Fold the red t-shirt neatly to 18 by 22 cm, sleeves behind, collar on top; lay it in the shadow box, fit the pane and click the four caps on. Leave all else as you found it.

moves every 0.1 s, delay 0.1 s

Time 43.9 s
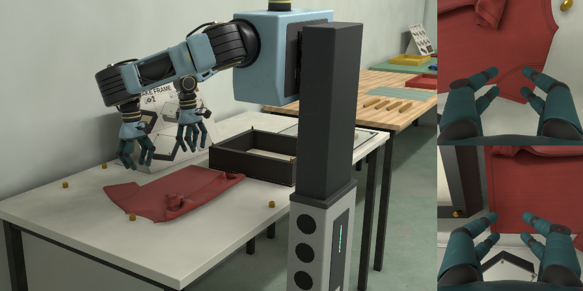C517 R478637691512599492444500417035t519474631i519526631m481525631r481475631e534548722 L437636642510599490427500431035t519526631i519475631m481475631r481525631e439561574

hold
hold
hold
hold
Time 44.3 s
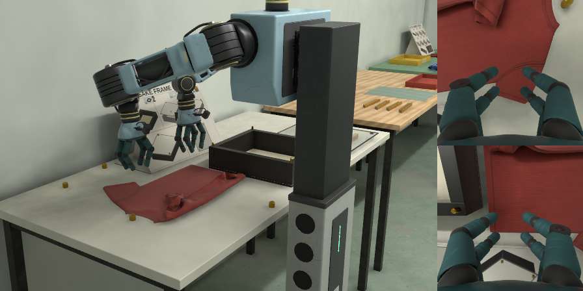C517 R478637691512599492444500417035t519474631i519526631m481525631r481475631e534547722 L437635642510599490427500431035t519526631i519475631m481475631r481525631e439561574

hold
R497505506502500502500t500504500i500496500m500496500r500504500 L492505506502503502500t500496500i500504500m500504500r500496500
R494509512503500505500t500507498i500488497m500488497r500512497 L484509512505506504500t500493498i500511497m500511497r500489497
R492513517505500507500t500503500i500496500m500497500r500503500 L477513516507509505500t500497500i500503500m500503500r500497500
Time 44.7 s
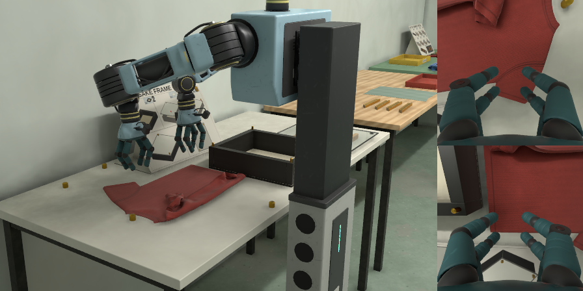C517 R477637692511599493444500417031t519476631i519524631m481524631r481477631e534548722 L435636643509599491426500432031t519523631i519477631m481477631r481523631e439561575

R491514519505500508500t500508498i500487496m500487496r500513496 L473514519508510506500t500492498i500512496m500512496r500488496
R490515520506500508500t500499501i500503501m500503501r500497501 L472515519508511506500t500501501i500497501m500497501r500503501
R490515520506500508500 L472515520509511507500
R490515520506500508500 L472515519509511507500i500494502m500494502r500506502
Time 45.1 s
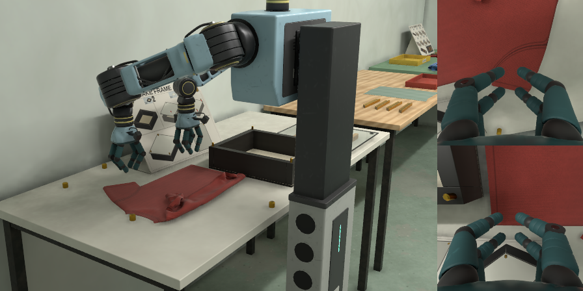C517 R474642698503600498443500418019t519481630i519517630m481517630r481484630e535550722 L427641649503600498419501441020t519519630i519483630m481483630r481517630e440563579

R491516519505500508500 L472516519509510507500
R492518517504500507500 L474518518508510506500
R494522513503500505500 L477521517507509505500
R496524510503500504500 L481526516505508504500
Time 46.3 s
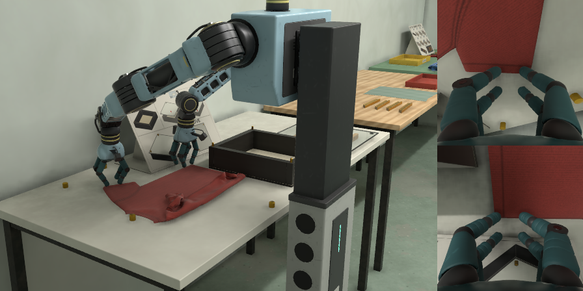C517 R469655707493600505443500418026t519479631i519521631m481521631r481479631e534557719 L413655660495599511410500457026t519521631i519479631m481479631r481521631e447569591

hold
hold
R500499499
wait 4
R501501499 L501501499
R501503499 L501503499
R501506500 L501504499
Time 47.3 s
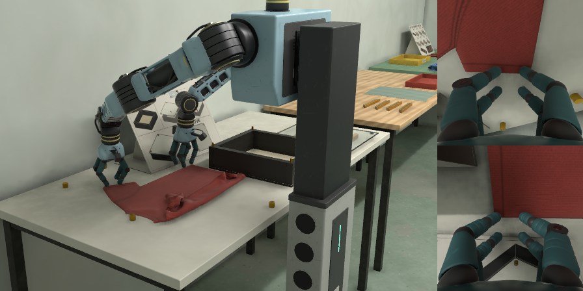C517 R469655707493600505443500418026t519479631i519521631m481521631r481479631e534557719 L413656660495599511410500457026t519521631i519479631m481479631r481521631e447569591

R501507500 L501505499
R501506500 L501504500
R501505499 L501504500
R500504499 L501504500
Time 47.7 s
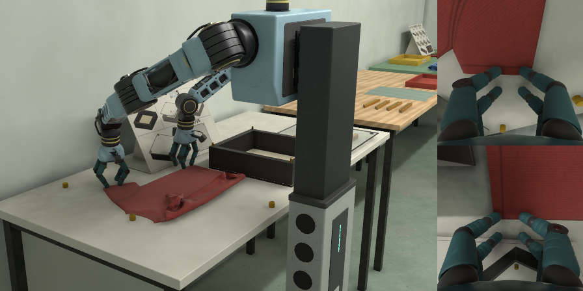C517 R469657707493600505443500418026t519479631i519521631m481521631r481479631e534558718 L413657660495599511410500457026t519521631i519479631m481479631r481521631e448570592

R500503499 L501503500
Lt499501500
hold
R501502500
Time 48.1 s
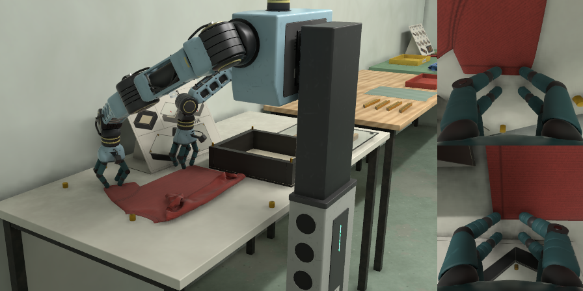C517 R469657707493600505443500418026t519479631i519521631m481521631r481479631e533558718 L413657660495599511410500457026t518521631i519480631m481479631r481521631e448570593

L500502499i500498501
Rt500500501
Lt500501501
Ri500500501 Li500498501
hold
Lt501501501i500498501
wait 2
R500503499t500505500i500494500m500496500r500504500 L502503499t500495500i500504500m500505500r500495500
R499502498 L503503500t500494500i500505500
R499502496t500506500i500494500m500496500r500504500 L504502500m500505500r500495500
R498502496t500505500i500494500m500496500r500504500 L504502501t500494500i500505500m500505500r500495500
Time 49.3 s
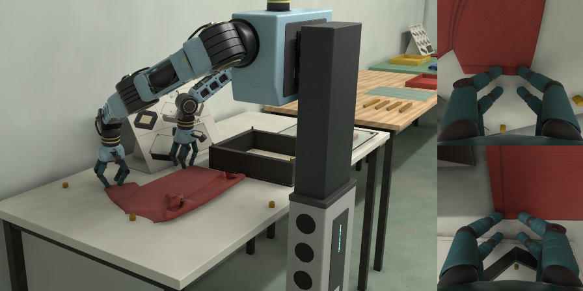C517 R469657707493600505443500418019t519483631i519518631m481518631r481482631e533558718 L413657660495599511410500457019t519516631i519482631m481483631r481518631e448570593

R498502496t500505500i500494500m500496500r500504500 L505503501t500495500i500505500m500505500r500495500
R498502496t500505500i500494500m500496500r500504500 L505503501t500495500m500505500r500495500
R498503496t500505500i500494500m500496500r500504500 L505502501t500495500i500504500m500505500r500495500
R498502496t500505500i500494500m500496500r500504500 L505502501t500495500i500504500m500505500r500495500
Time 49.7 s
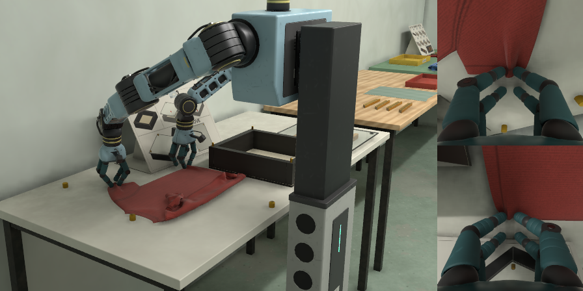C517 R468657706493600505444500417007t519489631i519512631m481514631r481486631e533558717 L414657661495599511410500457008t519510631i519487631m481488631r481512631e448570593

R499502496t500505500i500494500m500496500r500504500 L505502501t500495500i500504501m500505500r500495500
R499502497t500505500i500494500m500496500r500504500 Lt500495500i500504501m500505500r500495500
Rt500501500i500494500m500496500r500504500 L504503500t500499500i500504500m500505500r500495500
Ri500498499m500496500r500504500 Li500506500m500506500r500495500
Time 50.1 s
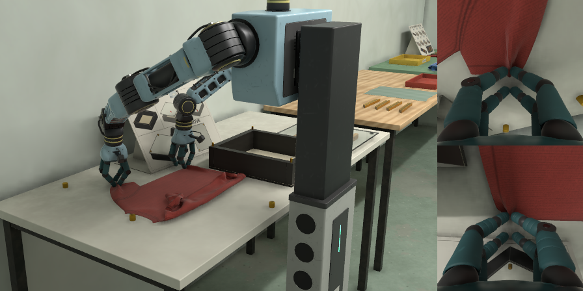C517 R467657705493600505443500418000t519492632i519508632m481509631r481491631e532558717 L415657661495599511410500457001t518507632i519490632m481493632r481507631e448570592

Rt500501499m500496500r500504500 Lm500506499r500494499
Rm500495500r500505500 L502503499t500497499i500502499m500503498r500497498
Rm500495500r500505500 L501503499t500485493i500518490m500520488r500479488
Rm500494500r500506500 Lt500474484i500533476m500535474r500465474
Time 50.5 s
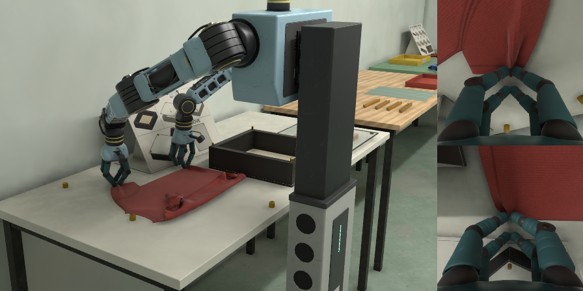C517 R467657705493600505443500418000t518491631i519508632m481507632r481493632e532558717 L415657661495599511410500457001t518508632i519492632m481494632r481506632e448570592

Rt500506497i500491496m500490495r500510495 Lt500468477i500542464m500543461r500457462
Rt500518490i500473484m500473482r500527482 Lm500542462
Rt500528482i500461469m500460466r500540466
Rt500531479i500458463m500458461r500542461 Li500541465r500459463
Ri500458464m500458462r500541462
Rm500459462
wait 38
R502498499502500503500 L503494497503498502500
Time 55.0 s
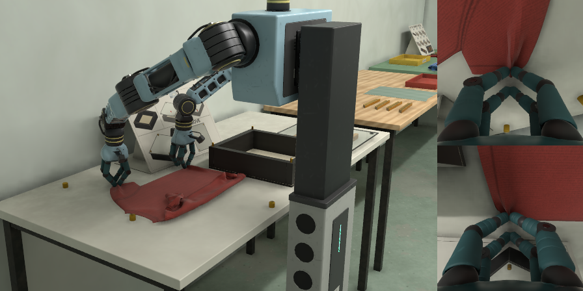C517 R467657705493600505443500418000t518492631i519507631m481505631r481496631e532558717 L415657661495599511410500457000t519508631i519492631m481496631r481505631e448570592

R503494497503501505500 L505486494506496503500
R505491496505501507500 L508479491508494504500
R507489495505501508500 L510475489509493504500
R508488494505500508500 L513475487510492505500
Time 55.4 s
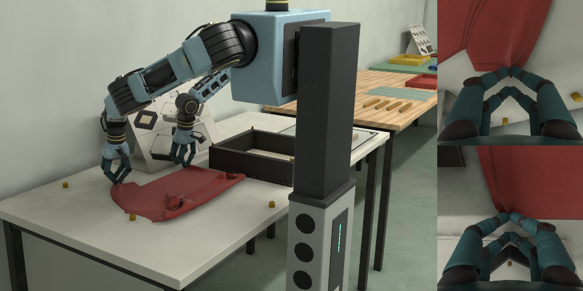C517 R468655704487599509443500418000t518492631i519507631m481505631r481496631e534556719 L417652660490598517412499452000t519508631i519492631m481496631r481505631e443569582

R509488494505500508500 L515476486509492505500
R509489493505500507500 L517477485509492505500
R510490492505500507500 L519479484509492505500
R510490492505500507500 L520480483509492505500
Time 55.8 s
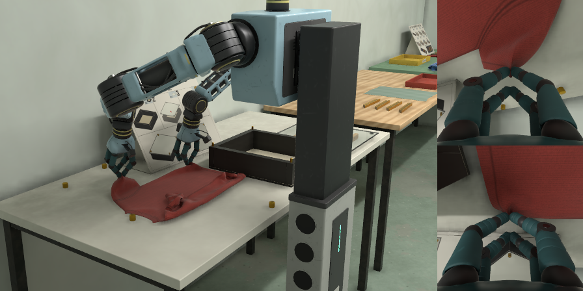C517 R470651702479597515443500418000t518492631i519507631m481505631r481496631e538554722 L421644656482595525417499444000t519508631i519492631m481496631r481505631e441567570

R511491491505500507500 L522481481508492505500
R512491491505500507500 L523483480508492505500
R513492490505500508500e509498505 L524485480508492506500
R514493490505500508500e508499504 L526487479508492506500
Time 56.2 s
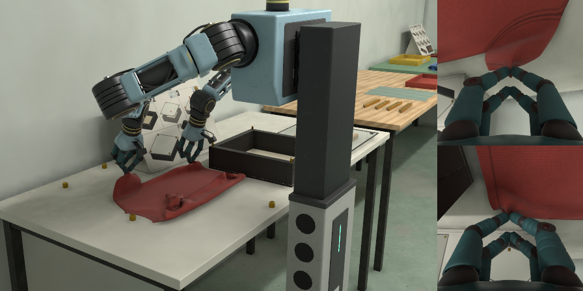C517 R474649700472594520443500418000t518492631i519507631m481505631r481496631e541553724 L428639650474591532422500437000t518508631i519492631m481496631r481505631e441566559

R513494491505500507500 L525488480507493506500
R510496493503500505500 L519492485505495504500
hold
hold
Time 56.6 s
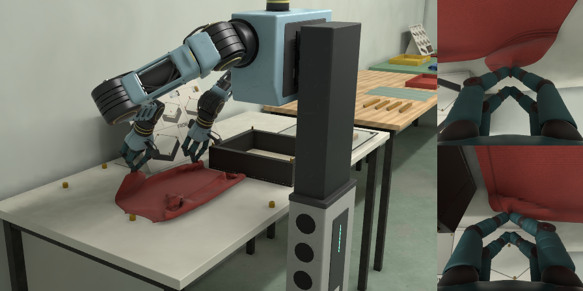C517 R477647697466591524443500418000t518492631i519507631m481505631r481496631e543553725 L434636645467587536426500432000t518508631i519492631m481496631r481505631e442566552

hold
hold
hold
R505494496502500502500 L510496492503497503500
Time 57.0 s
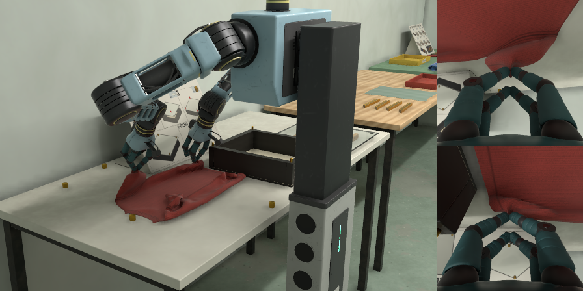C517 R477647697466591523443500418000t518492631i519507631m481505631r481496631e544553725 L434636645467587536426500432000t518508631i519492631m481496631r481505631e442566552

R509489493504500505500 L518494485505495505500
R513488491505500506500 L525493480506493506500
R515490489506500507500 L528495478507492507500e508505484
R515494490506500507500 L528498478507492507500
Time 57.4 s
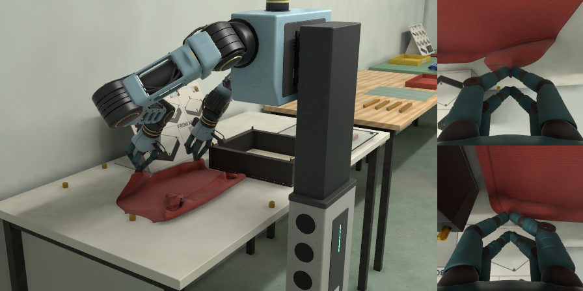C517 R480644695461588527443500418000t518492631i519507631m481505631r481496631e546554726 L440634640460583538431500428000t518508631i519492631m481496631r481505631e445567547

R514497490505500508500 L528501479507492508500
R513499490505500508500 L527503479507492508500
R513501490505500508500 L527505480507491508500
R513503490505500507500 L526506480507491508500
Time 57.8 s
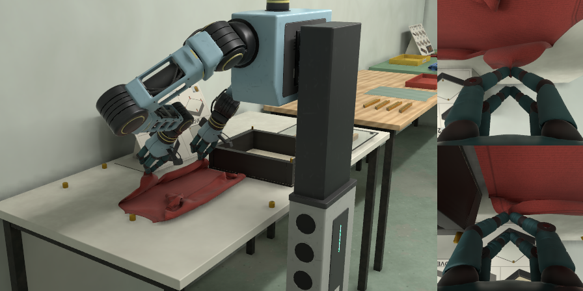C517 R483643693455583532443500418000t518492631i519507631m481505631r481496631e547556726 L447634634451577540436500423000t518508631i519492631m481496631r481505631e447570544

R513504491505500507500 L525508481506492508500
R512505491505500507500 L523510482506492508500
R511506491505500508500 L522511483506492509500
R510507492505500508500e506520494 L520513485506492509500
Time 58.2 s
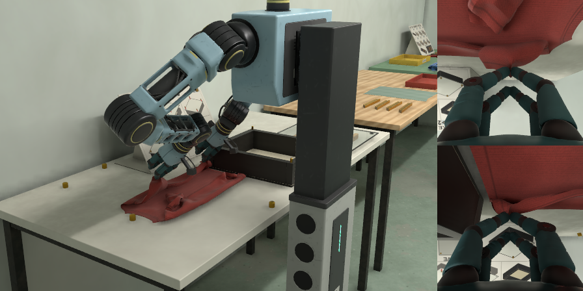C517 R487645690448577537443500418000t518492631i519507631m481505631r481496631e549561725 L455637627440569540445500417000t518508631i519492631m481496631r481505631e453576542

R510508493506500508500e508522493 L519514486505492509500
R510508494506500508500 L517516487505492509500
R509507494505500508500 L516516489505492509500
R507507495505500508500 L514517491505492509500
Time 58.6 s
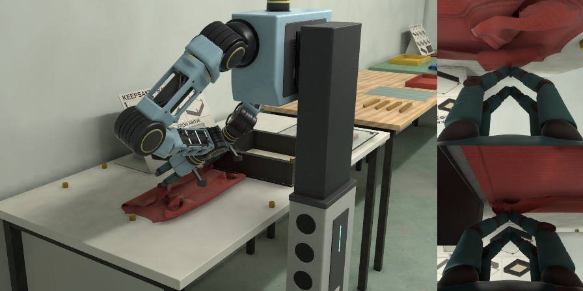C517 R490647688441570541443500418000t518492631i519507631m481505631r481496631e551567722 L460642623430560538452500412000t518507631i519492631m481496631r481505631e458583543

R506507496505500507500e505516493 L512516492505492509500e514518512
R504505497
L505506497
hold
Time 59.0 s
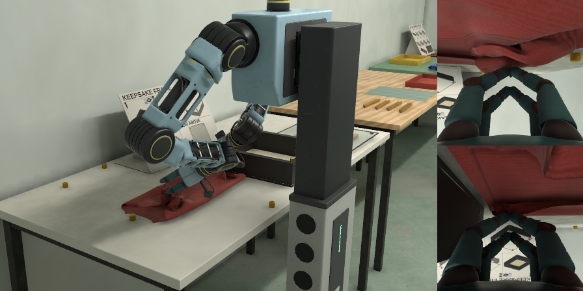C517 R491649687437564544443500418000t518492631i519507631m481505631r481496631e552571721 L463646621423553536458500409000t518507631i519492631m481496631r481505631e462588546

R501500499
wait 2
R504500498 L502499498500499500500
R507500497 L504499497500498500500
R509500495500499501500 L506500496
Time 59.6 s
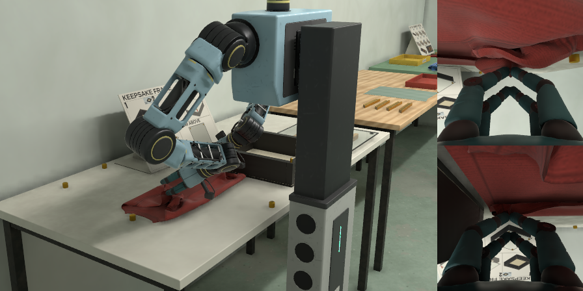C517 R491649687437564544443500418000t518492631i519507631m481505631r481496631e552572720 L463646621423553535459500409000t518507631i519492631m481496631r481505631e462588547

R510500495e509505500 L507500496500498500500
R510500495e512506499 L507500496499498500500
R509499495e513507499 L507499496499498500500
Re509505499
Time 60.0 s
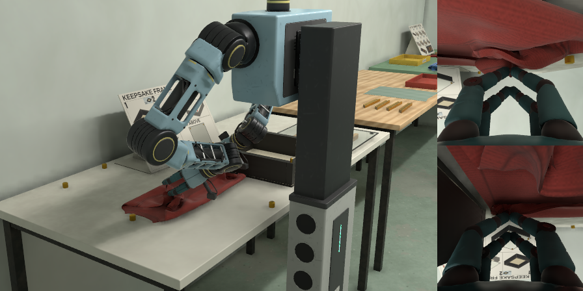C517 R494649685437564543444500417000t518492631i519507631m481505631r481496631e555573720 L465646620422553533461500408000t518507631i519492631m481496631r481505631e463589547

hold
R502500499 L501500499500499500500
hold
hold
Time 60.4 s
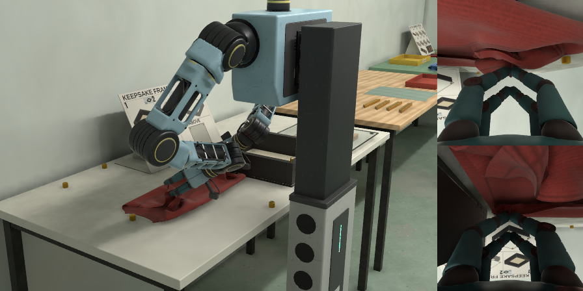C517 R495649685436564543444500417000t518492631i519507631m481505631r481496631e556574720 L466646619422553532462500408000t518507631i519492631m481496631r481505631e464590547

hold
Rt500530480i500459465m500459463r500541463 Lt500469478i500541466m500541463
Rt500521487i500469477m500470476r500530476 Lt500478486i500531478m500531476r500470476
Rt500501497i500494495m500495494r500505494 Lt500499496i500507494m500505494r500495494
Rt500487500i500514500m500516499r500484499 Lt500514500i500487500m500484500r500516500
Rt500484501i500518501m500518501r500482501 Lt500516501i500483501m500482501r500518501
Rt500485502i500518502 Lt500516501i500482502m500484501
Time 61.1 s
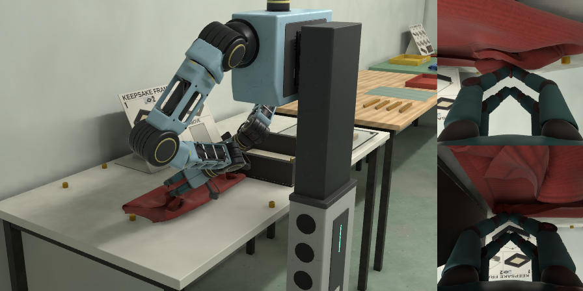C517 R495649685436564543444500417009t518486630i519511630m481511630r481489630e556574720 L466646619422553532462500408010t518515630i519488630m481489630r481511630e464590547

Rt500493501i500509501 Lt500506500i500491501
Ri500502500r500496500 Li500498500
Rt500497500 Lt500498500
hold
